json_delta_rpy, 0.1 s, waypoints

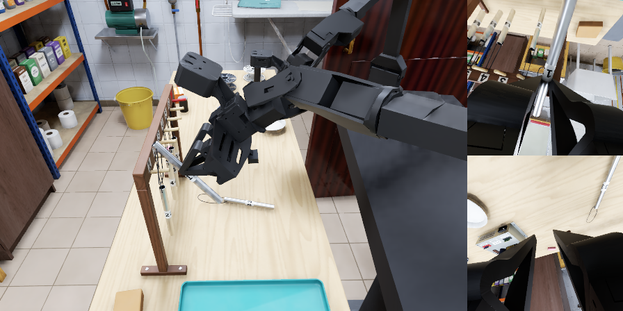R 414 -178 152, 43 1 -90, 0 100 1, 24. L 536 157 254, 75 -3 -66, 3 100 -1, 11. Camera 420 499 545, 10 -79 -61, -99 -12 -1

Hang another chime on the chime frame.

{"right": {"position": {"x": 0.3, "y": 0.5, "z": -0.8}, "rotation": {"roll": 0.0, "pitch": -0.2, "yaw": 0.2}}, "left": {"position": {"x": 8.4, "y": 18.1, "z": -49.5}, "rotation": {"roll": -1.3, "pitch": -10.9, "yaw": 4.2}, "grip": 0.02}}
